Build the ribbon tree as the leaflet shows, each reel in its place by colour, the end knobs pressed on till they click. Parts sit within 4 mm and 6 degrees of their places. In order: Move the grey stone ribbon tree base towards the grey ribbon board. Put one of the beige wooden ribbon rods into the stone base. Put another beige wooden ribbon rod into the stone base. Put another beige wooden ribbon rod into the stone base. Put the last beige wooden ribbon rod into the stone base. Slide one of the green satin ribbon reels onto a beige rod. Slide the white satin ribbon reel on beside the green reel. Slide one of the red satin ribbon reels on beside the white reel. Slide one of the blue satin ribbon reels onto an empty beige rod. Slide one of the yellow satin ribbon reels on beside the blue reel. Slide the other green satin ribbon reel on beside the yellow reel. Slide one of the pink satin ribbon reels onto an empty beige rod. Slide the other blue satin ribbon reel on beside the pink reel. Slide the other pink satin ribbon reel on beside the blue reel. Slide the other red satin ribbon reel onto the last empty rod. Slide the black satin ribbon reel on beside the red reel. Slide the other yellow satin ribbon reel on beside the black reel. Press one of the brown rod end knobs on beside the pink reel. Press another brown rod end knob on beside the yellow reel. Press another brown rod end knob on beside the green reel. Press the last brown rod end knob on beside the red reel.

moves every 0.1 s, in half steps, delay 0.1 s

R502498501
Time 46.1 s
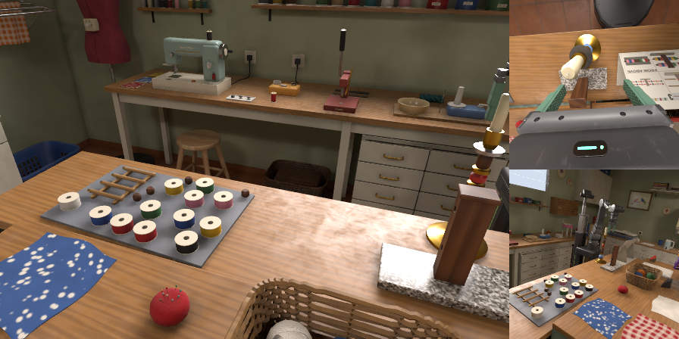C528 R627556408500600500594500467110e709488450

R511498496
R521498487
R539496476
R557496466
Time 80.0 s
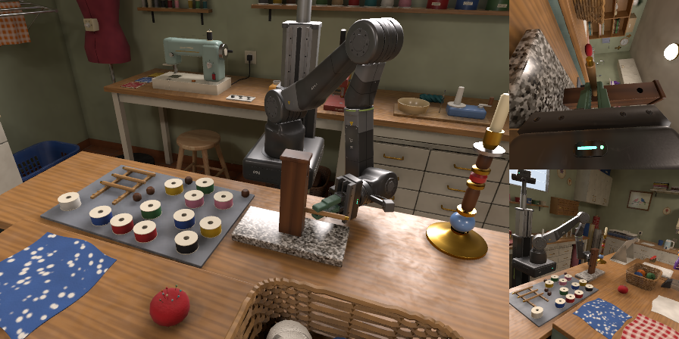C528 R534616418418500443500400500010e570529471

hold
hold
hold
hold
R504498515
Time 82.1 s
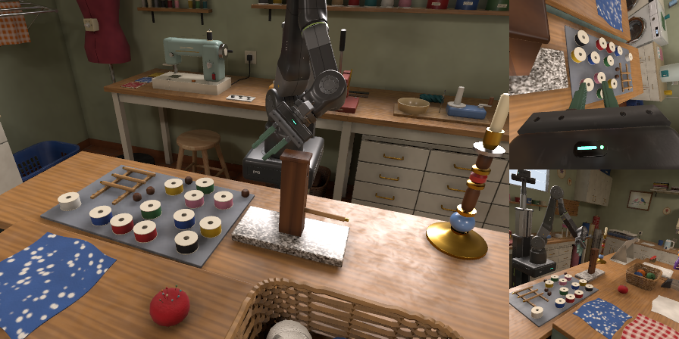C528 R499593450427566483432435534028e535488520

R420492523483544469500
R417496520485546469500
R415498519484548471500
R414502521486550472500
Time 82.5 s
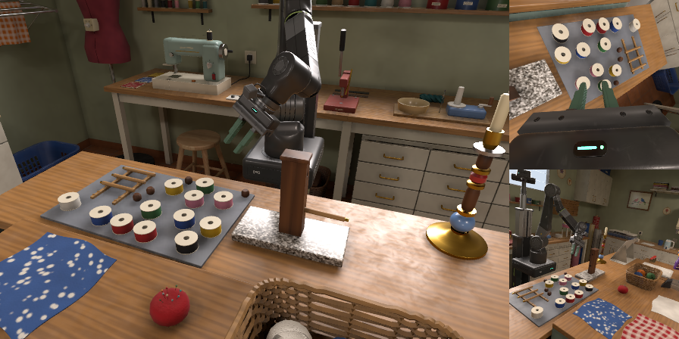C528 R482591455442582495435458563028e527486527

R414506521488550473500
R411512517490550474500
R411516517492550474500
R410518519492550474500
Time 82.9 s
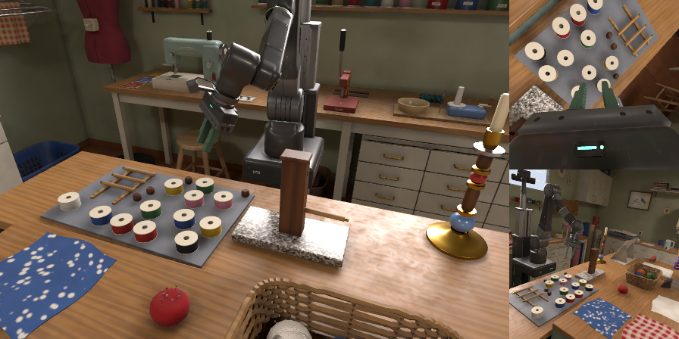C528 R465593458458591504453475585028e521487524

R410520519492550473500
R411526517491548470500
R411530517492546468500
R413532518493544466500
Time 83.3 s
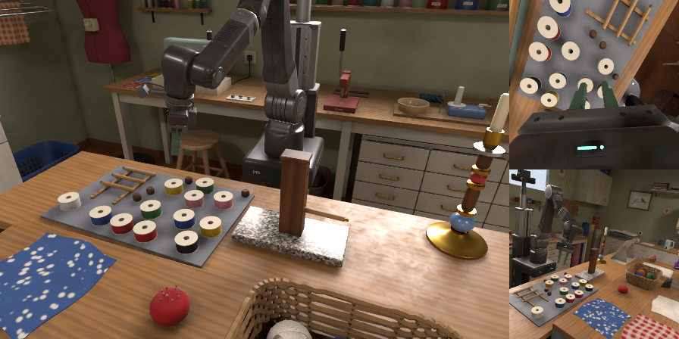C528 R444598462485598509487489599028e508491515

R415534519493542462500
R418536518490540458500
R418540518488536458500
R419542521485530454500
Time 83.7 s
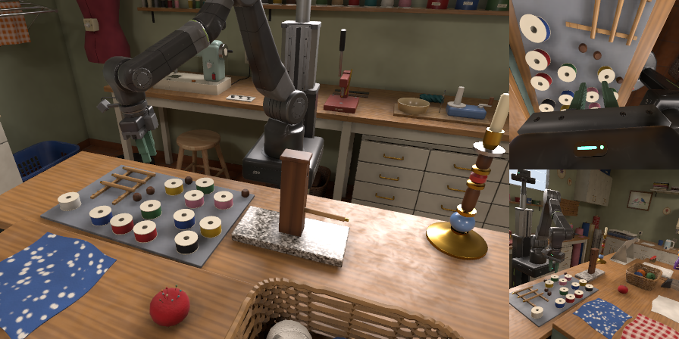C528 R425606466517599502516495599028e487500507

R422544522484526453500
R426544524482520457500
R430544526482516466500
R443540525488512477500
